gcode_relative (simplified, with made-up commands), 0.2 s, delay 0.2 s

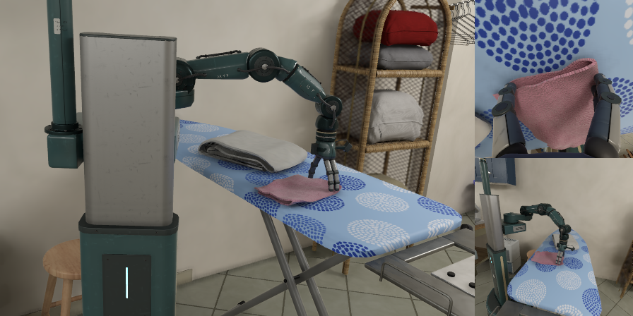R 177 -528 918, -5 -1 -100, -94 -34 5, 106, tips 0 -63 122, 10 63 123, -10 63 123. Camera -1167 -163 1385, 95 -8 -29, -6 -100 6

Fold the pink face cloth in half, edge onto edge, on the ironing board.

G91 G1 X0.9 Y0.9 Z14.8 A0.0 B-0.5 C0.3 S84.7
M100 (thumb) 0.0 3.3 -0.9
M100 (index) 0.0 -6.6 0.4
M100 (middle) 0.0 -6.6 0.3
